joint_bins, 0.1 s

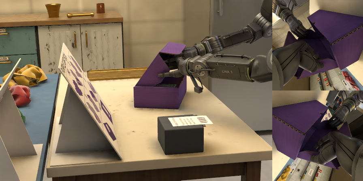R joints 10 38 -47 102 -31 -7 -17, 515 -94 125, 97 1 -24, -1 100 0, 21, tips 12 17 105, 17 50 105, 4 50 105, -10 50 102, -23 53 92. L joints 1 32 -33 103 43 -7 -98, 512 108 125, 97 1 -24, -1 100 0, 0, tips 13 -24 104, 18 -35 103, 4 -34 103, -10 -38 103, -23 -40 92. Torso joints 767. Base. Camera 214 1699 497, 23 -94 -26, -97 -23 -3

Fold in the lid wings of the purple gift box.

124 127 131 128 126 129 127 69 128 128 128 128 128 128 128 128 128 128 128 128 128 128 128 128 128 128 128 128 128 128 0 128 128 128 128 128 128 128 128 128 128 128 128 128 128 128 128 128 128 128
